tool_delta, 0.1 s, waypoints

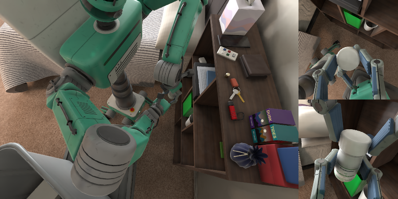R 142 619 306, 65 17 74, 75 0 -66, 37. L 139 571 301, 32 93 21, 55 0 -84, 43. Base. Camera 1582, 2 92 39, 100 -3 0

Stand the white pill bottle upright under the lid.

R509500499500500500490 L503500494500499500490 B500500500
